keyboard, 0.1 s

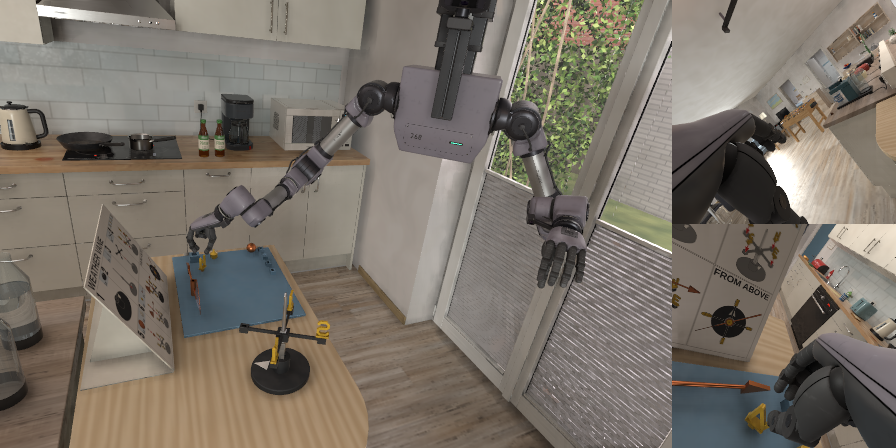R -362 674 1158, -8 100 1, -99 -8 13, 20, tips 15 30 124, 22 65 125, 5 65 125, -11 40 66, -27 38 59. L 500 434 750, -26 84 -47, 42 54 72, 96, tips 15 12 123, 26 -105 124, 5 -106 125, -16 -106 122, -40 -102 103. Base. Camera 765, 5 42 91, 99 -11 0

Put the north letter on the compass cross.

R> f2 x1
